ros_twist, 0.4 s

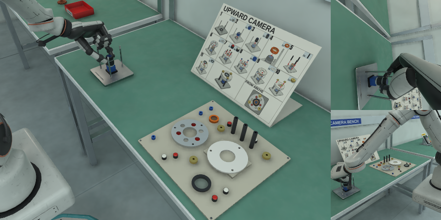R 589 359 77, 35 -53 -77, 87 49 6, 12, tips 21 43 176, 22 90 178, 9 62 92, -14 58 82, -30 58 74. Camera 101 -565 720, 48 56 -68, 76 -65 0

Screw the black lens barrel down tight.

twist: {linear: {x: 0.013, y: 0.004, z: 0.004}, angular: {x: 0.00, y: 0.00, z: -1.26}}
gripper: {position: 0.000}
thumb: {thumb_x: 0.000, thumb_y: 0.000, thumb_z: 0.000}
index: {index_x: 0.000, index_y: 0.000, index_z: 0.000}
middle: {middle_x: 0.000, middle_y: 0.003, middle_z: -0.003}
ring: {ring_x: 0.001, ring_y: 0.004, ring_z: -0.004}
little: {little_x: -0.001, little_y: 0.002, little_z: -0.003}
